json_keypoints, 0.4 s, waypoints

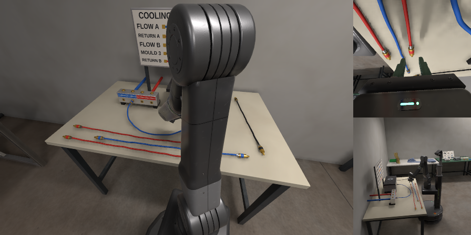R 380 55 69, 7 -50 -86, 99 14 0, 36. Base. Camera -89 28 571, 73 24 -64, 32 -95 0
{"arm": {"points": [371.5, 114.9, 172.8, 352.6, 51.2, 69.1, 407.7, 58.9, 69.2]}, "base": [0.0, 0.0, 0.000]}

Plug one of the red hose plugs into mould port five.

{"arm": {"points": [375.0, 93.7, 120.8, 354.9, 30.5, 16.9, 410.0, 38.1, 16.5]}}
